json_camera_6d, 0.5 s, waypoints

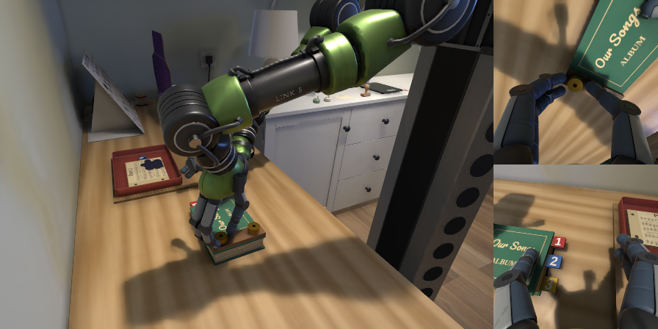R -107 48 691, -69 71 -16, -61 -46 64, 120, tips 0 -69 146, 12 68 147, -12 68 147. L -46 125 530, -7 90 42, 68 -26 68, 29, tips 0 24 146, 12 -23 146, -12 -23 146. Base. Camera 423, 2 -88 -47
{"right": {"position": [-0.107, 0.048, 0.691], "rotation": [-0.383, -0.541, -0.748, -0.613, -0.457, 0.645], "gripper": 0.120, "thumb": [0.000, -0.069, 0.146], "index": [0.012, 0.068, 0.147], "middle": [-0.012, 0.068, 0.147]}, "left": {"position": [-0.046, 0.125, 0.530], "rotation": [-0.727, -0.335, 0.599, 0.683, -0.263, 0.682], "gripper": 0.029, "thumb": [0.000, 0.024, 0.146], "index": [0.012, -0.023, 0.146], "middle": [-0.012, -0.023, 0.146]}, "base": [0.000, 0.000, 0.000]}

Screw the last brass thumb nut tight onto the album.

{"right": {"position": [-0.105, 0.056, 0.697], "rotation": [-0.371, -0.511, -0.776, -0.603, -0.503, 0.619], "gripper": 0.105, "thumb": [0.000, -0.065, 0.147], "index": [0.012, 0.068, 0.146], "middle": [-0.012, 0.068, 0.146]}, "left": {"position": [-0.049, 0.124, 0.531], "rotation": [-0.873, 0.213, -0.439, -0.487, -0.356, 0.797], "gripper": 0.030, "thumb": [0.000, 0.023, 0.145], "index": [0.012, -0.022, 0.146], "middle": [-0.012, -0.023, 0.146]}, "base": [0.000, 0.000, 0.000]}
